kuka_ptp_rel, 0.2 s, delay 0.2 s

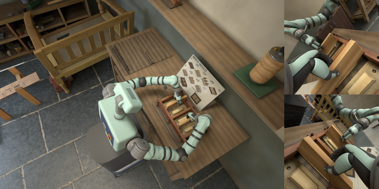R joints 61 41 -16 83 129 -124 -9, 553 -189 141, 0 0 -100, -1 100 0, 16, tips 12 24 104, 17 52 105, 3 52 106. L joints 74 22 -30 77 112 -108 -7, 553 -10 147, 5 0 -100, 9 100 1, 16, tips 14 -25 105, 17 -54 105, 4 -53 105. Torso joints 193. Base. Camera -5 -441 1388, 24 44 -87, 88 -48 0

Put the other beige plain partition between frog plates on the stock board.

R: PTP_REL {A1 0.02, A2 -0.02, A3 -0.01, A4 -0.05, A5 -0.02, A6 -0.01, A7 -0.01}
R: GRIP(1.0)
L: PTP_REL {A1 0.04, A2 -0.29, A3 -0.20, A4 -1.22, A5 0.31, A6 -0.16, A7 -0.41}
L: GRIP(0.9)
